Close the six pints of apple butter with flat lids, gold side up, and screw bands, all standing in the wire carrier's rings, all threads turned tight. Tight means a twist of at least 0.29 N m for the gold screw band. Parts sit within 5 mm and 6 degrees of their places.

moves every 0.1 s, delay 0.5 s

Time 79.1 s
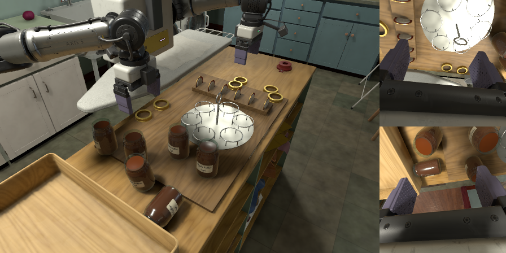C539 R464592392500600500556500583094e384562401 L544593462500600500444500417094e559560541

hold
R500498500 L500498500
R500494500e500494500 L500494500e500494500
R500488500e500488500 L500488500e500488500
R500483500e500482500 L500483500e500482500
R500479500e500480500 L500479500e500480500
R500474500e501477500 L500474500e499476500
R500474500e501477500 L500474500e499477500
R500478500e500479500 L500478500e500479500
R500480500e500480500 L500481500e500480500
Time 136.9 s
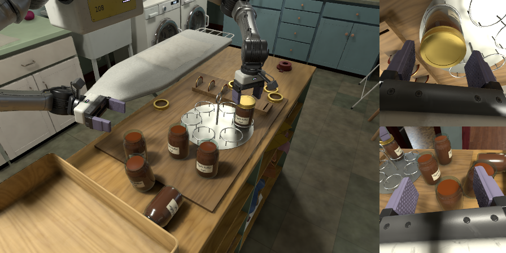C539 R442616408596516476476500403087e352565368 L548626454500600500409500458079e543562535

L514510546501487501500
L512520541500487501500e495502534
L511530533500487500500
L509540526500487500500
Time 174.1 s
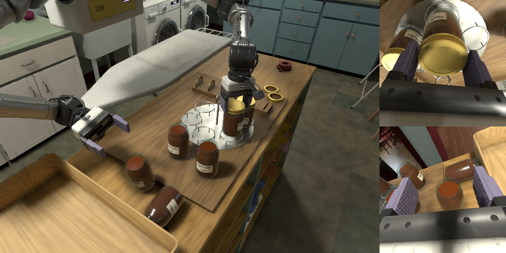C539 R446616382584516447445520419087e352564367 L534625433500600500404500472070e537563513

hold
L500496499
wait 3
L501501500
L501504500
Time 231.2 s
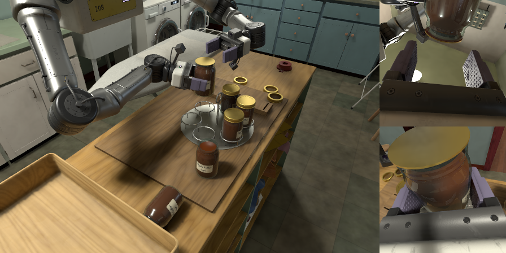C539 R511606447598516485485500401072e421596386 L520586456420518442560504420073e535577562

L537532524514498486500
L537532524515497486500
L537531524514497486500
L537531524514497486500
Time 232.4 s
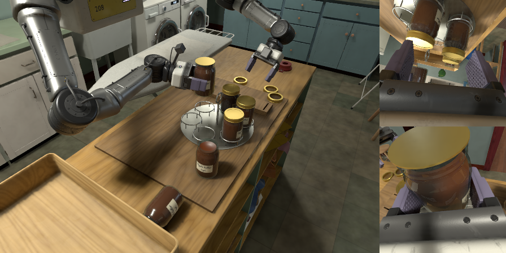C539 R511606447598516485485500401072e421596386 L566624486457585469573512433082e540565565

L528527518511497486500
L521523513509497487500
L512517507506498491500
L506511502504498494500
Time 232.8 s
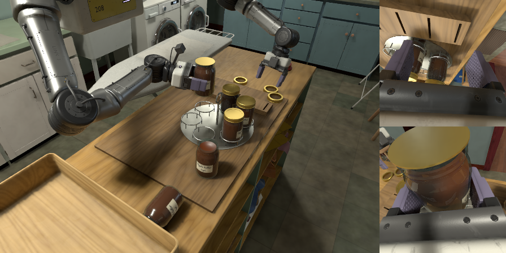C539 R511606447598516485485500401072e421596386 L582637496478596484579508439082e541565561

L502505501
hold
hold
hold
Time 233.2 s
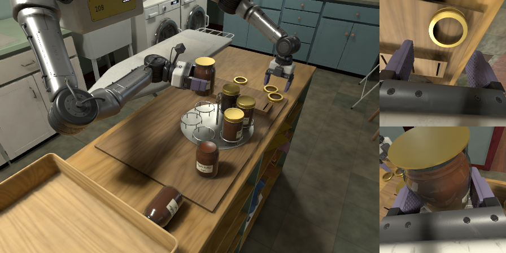C539 R511606447598516485485500401072e421596386 L593647504496600497582501443082e541568556

L500503499
L500508499
L500515498
L500520498
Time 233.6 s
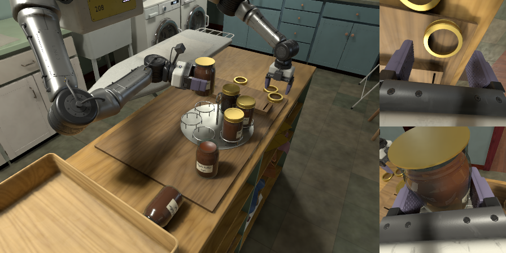C539 R511606447598516485485500401072e421596386 L593649504500600500583500444082e540568556

L500521499
L500518499
L501512500
L501507500
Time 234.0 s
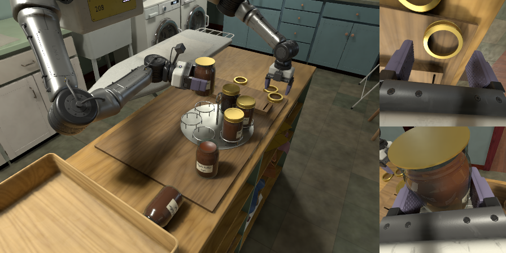C539 R511606447598516485485500401072e421596386 L593651504500600500583500444082e540570554

L501502500
hold
L500500499500500500474
L500500500
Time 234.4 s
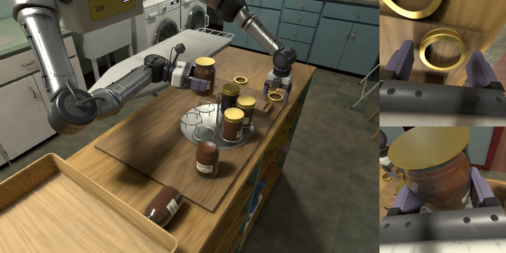C539 R511606447598516485485500401072e421596386 L593659503500600500583500444082e538575550

hold
hold
hold
hold
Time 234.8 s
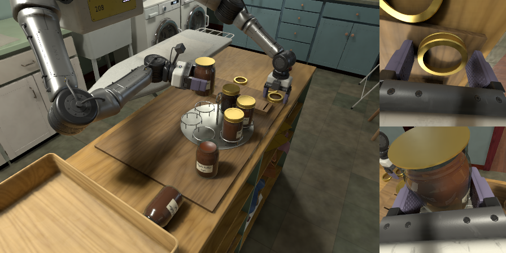C539 R511606447598516485485500401072e421596386 L593660503500600500583500444082e538575549

hold
hold
L500496500
L499491499500501500500
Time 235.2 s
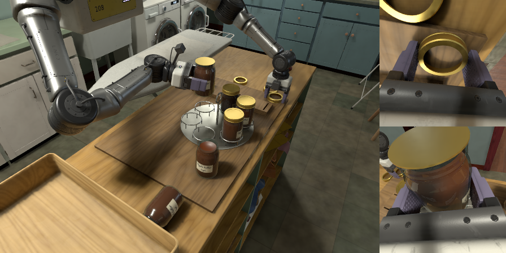C539 R511606447598516485485500401072e421596386 L593660503500600500583500444069e538575549

L494482496500502500500
L488474491500503500500e507482517
L479467486500504500500
L472462481500506500500
L467459478500507500500
L465459477500507501500
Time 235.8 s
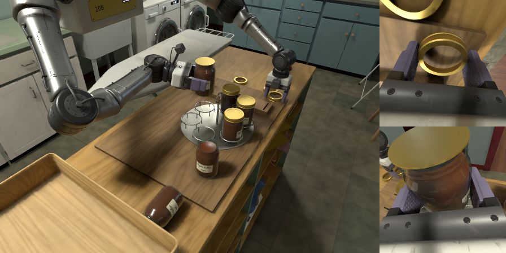C539 R511606447598516485485500401072e421596386 L593658503500600500583500444069e538574550

L465459476500507501500
L465459476500508501500e505482501
L464458476500508500500e505482499
L464458476500507500500e505483495
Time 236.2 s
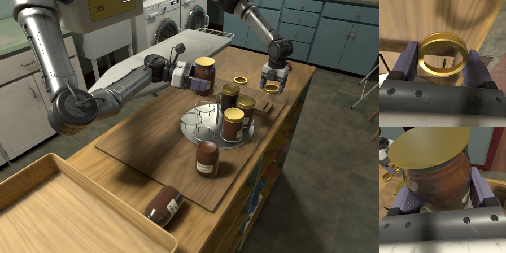C539 R511606447598516485485500401072e421596386 L583644497501600500578499438069e541566558

L464459476500507501500
L464458475500508501500
L465459475500508501500
L465459476500507500500
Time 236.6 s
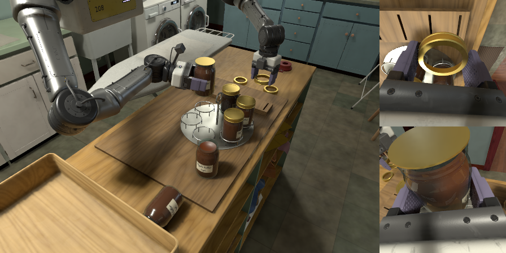C539 R511606447598516485485500401072e421596386 L567625486501600500571500429069e543557562

L464459476500507500500
L464459477500508500500e504483476
L464461476500508501500e504480474
L463464475500508501500
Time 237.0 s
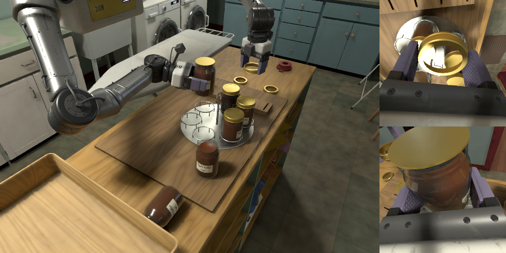C539 R511606447598516485485500401072e421596386 L552608476500600500563500422069e545552557

L460472474500507501500
L458480472500507500500
L456490471500507500500
L457497472500508500500
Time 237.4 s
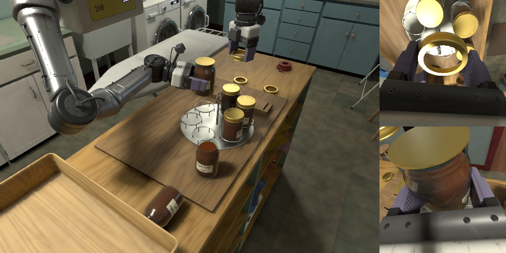C539 R511606447598516485485500401072e421596386 L537591467500600500554499416069e547545548

L464503477500507500500
L474506483500506500500
L486507491500504501500
L495506496
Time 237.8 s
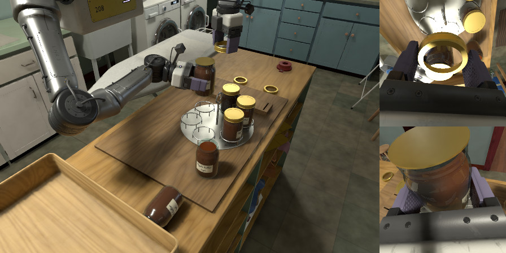C539 R511606447598516485485500401072e421596386 L520582455500600500545500411069e546541532

L500503499500501500500
hold
hold
L500503500
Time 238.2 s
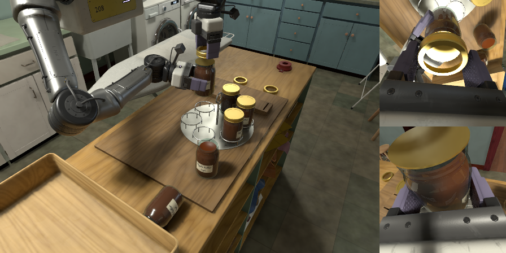C539 R511606447598516485485500401072e421596386 L508584448500600500537500407069e544543521

L500507500
L500510500
L500510500
L500510500
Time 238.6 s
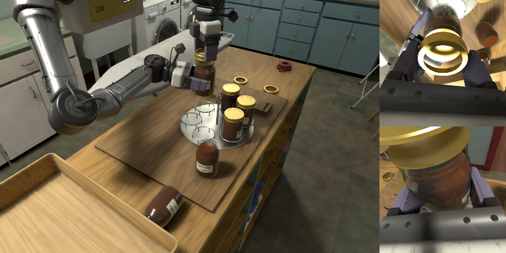C539 R511606447598516485485500401072e421596386 L508585448500600500536500407069e544543521

L501510500
L501508500
L500505500
L500503500
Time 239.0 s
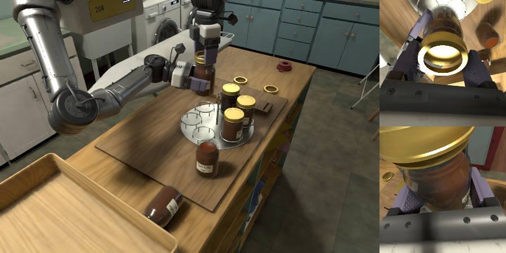C539 R511606447598516485485500401072e421596386 L508588448500600500536500407069e543545521

L500503500
hold
hold
L500503500500517500500e500496499
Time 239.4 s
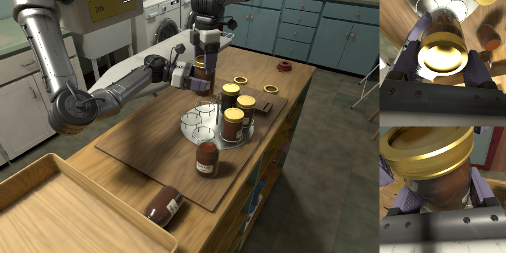C539 R511607447598516485485500401072e421596386 L508591448500600500536500407069e543547521

L500503500500535500500
L500503500500548500500
L500503501500553500500
L500503501499556500500
L500503500499557500500e501494501
L500503500500558500500
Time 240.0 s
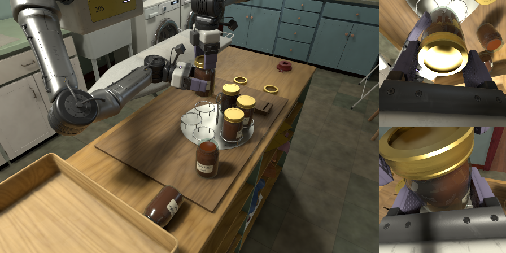C539 R511607447598516485485500401072e421596386 L508591448500600500521500402069e543546521

L500503500500558500500
L500503500500558500500
L500503500500557500500
L500503499500557500500e500497499
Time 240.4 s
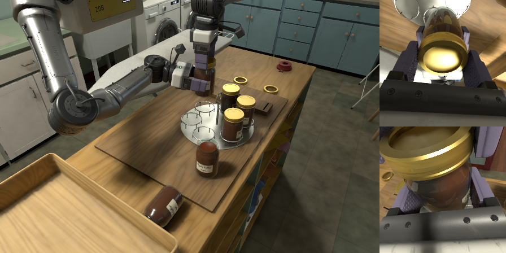C539 R511607447598516485485500401072e421596386 L508591448500600500458500409069e544545522

L500503499500558500500
L500503500500558500500
L500503500499557500500e500497500
L500503500499557500500
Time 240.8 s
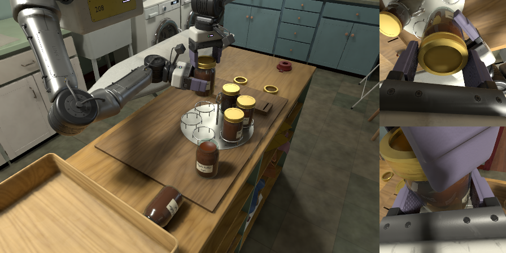C539 R511607447598516485485500401072e421596386 L508591448500600500402500478069e544543521

L500503499500558500500
L500503499500558500500
L499503499500558500500e500495498
L499503499499557500500
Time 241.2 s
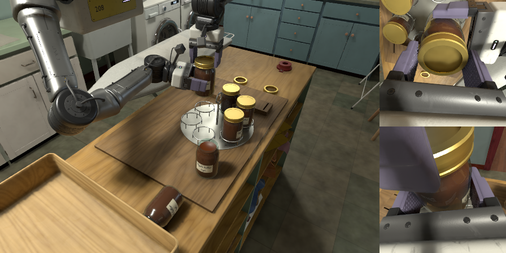C539 R511607447598516485485500401072e421596386 L508591448500600500412500547069e544541521

L499503499499557500500
L499502500499558500500
L499503500500558500500
L499503500500558500500e500496499
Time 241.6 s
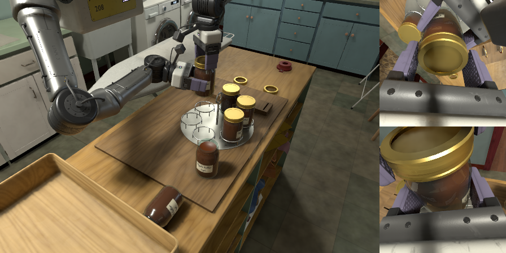C539 R511607447598516485485500401072e421596386 L508591448499600500483500599069e544539521

L499503500500557500500
L500503500499557500500
L499503500499556500500
L499503500500549500500
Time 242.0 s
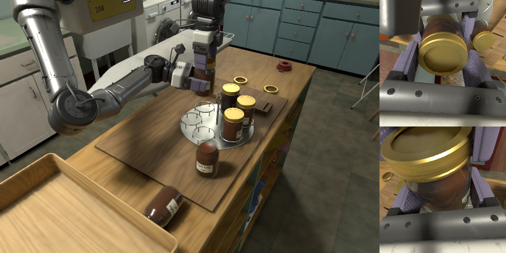C539 R511607447598516485485500401072e421596386 L508592447499600500560500580069e544539521

L499503500500538500510
L500503500500522500507
L500503500500509500500
hold
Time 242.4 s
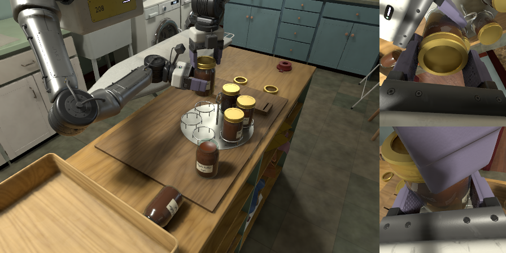C539 R511607447598516485485500401072e421596386 L508592447499600500599501513069e544537521

hold
hold
L500499500500497500500
L500499500500484500500e500497500
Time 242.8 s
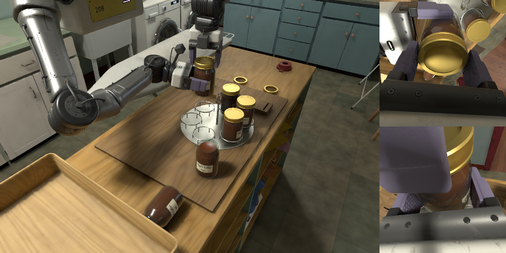C539 R511607447598516485485500401072e421596386 L508592447500600500595500468069e544537520

L500499500500469500500
L501499500500457500500
L501500500500451500500
L501499500500448500500e500499500
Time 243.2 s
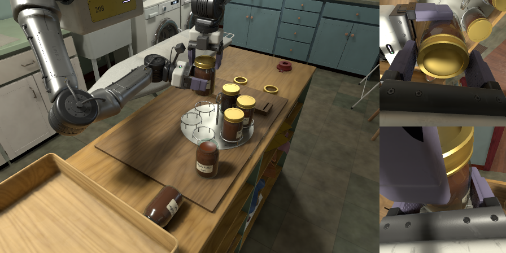C539 R511606447598516485485500401072e421596386 L508593447500600500595500468076e544538520

L500499500500447500500
L500499500500447500500
L500500500500447500500
L501499500501447500500
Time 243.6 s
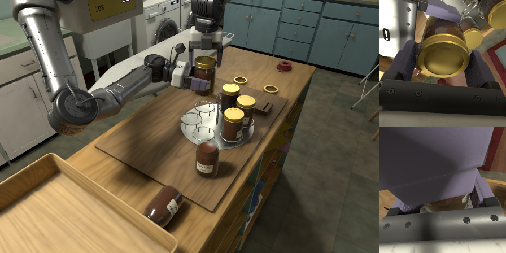C539 R511606447598516485485500401072e421596386 L508592447499600500600501505076e544538521

L501499500501447500500
L500499500500447500500e500499500
L500499500500447500500
L501499500500447500500
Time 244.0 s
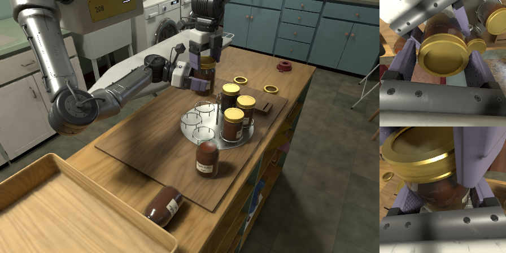C539 R511606447598516485485500401072e421596386 L508592448499600500569501572076e544538521

L501499500500448500500
L500500500500455500500
L500500500500466500500
L500500500500481500500
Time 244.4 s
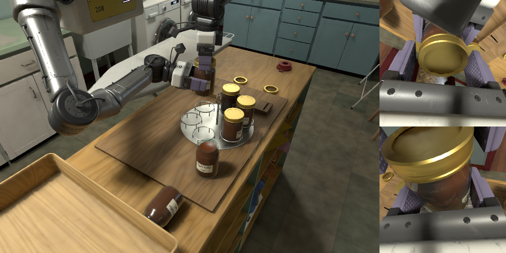C539 R511606447598516485485500401072e421596386 L508592448499600500500500600076e544539521

L500499500500493500500
hold
L500500500500500500480
L500500500
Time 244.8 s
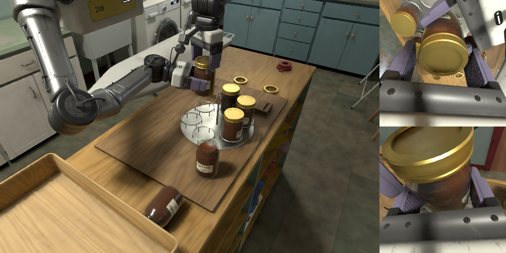C539 R511606447598516485485500401072e421596386 L508591448500600500435500576076e544540521

hold
hold
hold
hold
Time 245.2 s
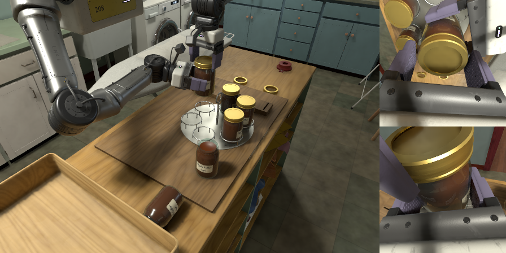C539 R511606447598516485485500401072e421596386 L508591448500600500422500563076e544541521

L500500500500503500500
L500500500500516500500
L501500500500531500500
L501500499500543500500e500494499
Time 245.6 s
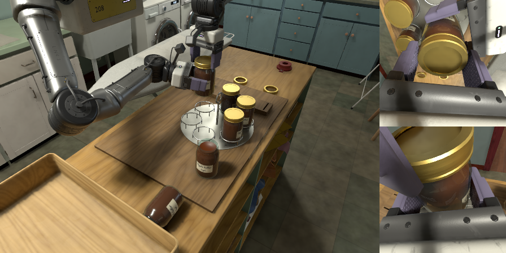C539 R511606447598516485485500401072e421596386 L508591448500600500423500563069e544541521

L501500499500549500500
L500500499500553500500
L500501500500553500500
L500500500500553500500
L500500499499553500500e500494499
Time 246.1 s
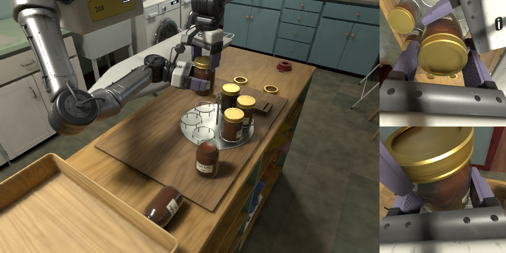C539 R511606447598516485485500401072e421596386 L508592448500600500438500579069e544541521

L500500499499553500500
L500500499499553500500
L500500499499553500500
L500500499499553500500
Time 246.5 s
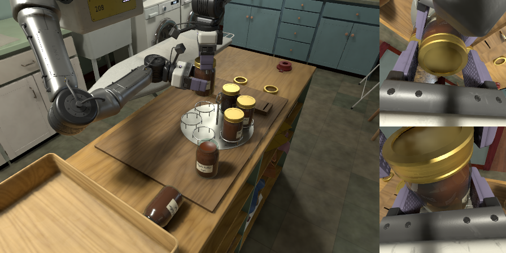C539 R511606447598516485485500401072e421596386 L508592448499600500506500600069e544539521

L500500499499553500500
L500500500499552500500
L499500500499545500500e500497500
L500500500500535500510
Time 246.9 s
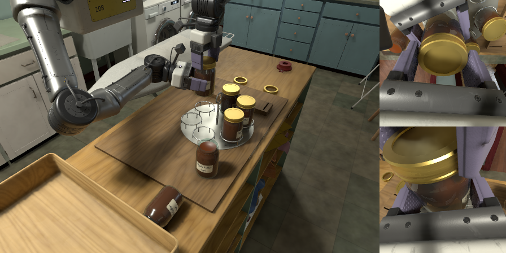C539 R511606447598516485484500401072e421596386 L508592448499600500579500561069e544538521

L500500499500520500508
L500500499
L500500500499501500500
hold
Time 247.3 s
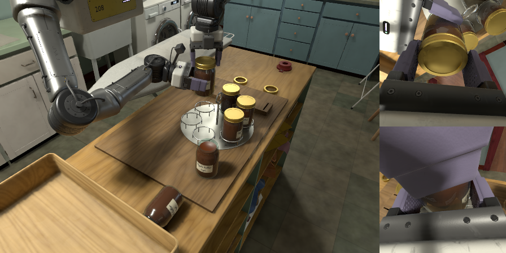C539 R511606447598516485485500401072e421596386 L508592448499600500600501492069e544537521

L500500500500500500500
hold
hold
hold
